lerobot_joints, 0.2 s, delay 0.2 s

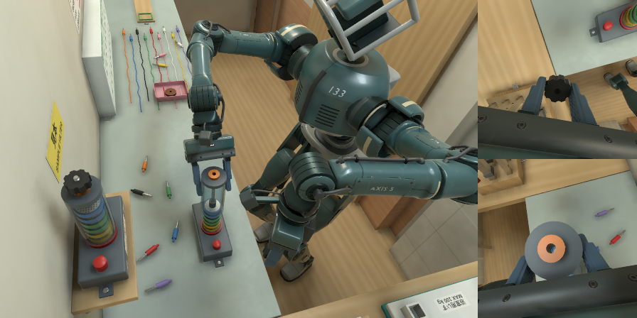R joints 106 11 -95 75 -68 56 -11, 534 111 219, 18 58 -80, 96 -30 0, 59. L joints 136 47 -127 84 112 -84 159, 526 326 256, 19 4 -98, -74 -65 -17, 35. Torso joints 366. Base. Camera 788 509 856, -42 -52 -74, -84 54 9
{"right_j1.pos": 106.2, "right_j2.pos": 11.1, "right_j3.pos": -94.7, "right_j4.pos": 75.0, "right_j5.pos": -67.5, "right_j6.pos": 55.9, "right_j7.pos": -11.2, "right_grip.pos": 53, "left_j1.pos": 136.4, "left_j2.pos": 46.6, "left_j3.pos": -127.3, "left_j4.pos": 84.4, "left_j5.pos": 112.3, "left_j6.pos": -84.1, "left_j7.pos": 159.3, "left_grip.pos": 32, "t1.pos": 365.7, "forward.pos": 0.0, "left.pos": 0.0, "turn_left.pos": 0.0}

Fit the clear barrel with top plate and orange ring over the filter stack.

{"right_j1.pos": 103.8, "right_j2.pos": 11.7, "right_j3.pos": -96.3, "right_j4.pos": 77.0, "right_j5.pos": -69.8, "right_j6.pos": 52.8, "right_j7.pos": -10.4, "right_grip.pos": 46, "left_j1.pos": 136.5, "left_j2.pos": 46.7, "left_j3.pos": -127.3, "left_j4.pos": 84.4, "left_j5.pos": 112.3, "left_j6.pos": -84.1, "left_j7.pos": 159.3, "left_grip.pos": 0, "t1.pos": 365.7, "forward.pos": -0.1, "left.pos": 0.0, "turn_left.pos": 0.0}
